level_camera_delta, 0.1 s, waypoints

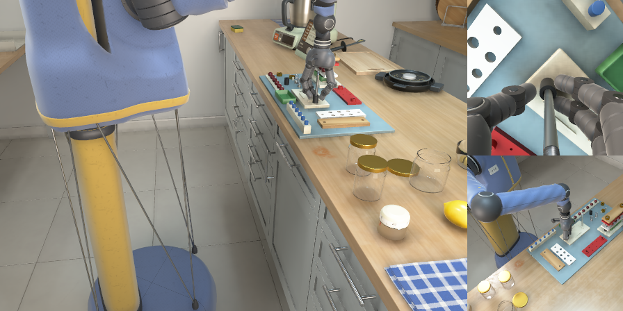R 319 532 1451, 1 100 0, -76 0 65, 21, tips 0 -23 177, 15 21 178, -15 21 178. Base. Camera 1518, 0 48 87, 100 0 0

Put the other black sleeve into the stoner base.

R507445518500500500501t500500500i500501500m500500500 B500500500
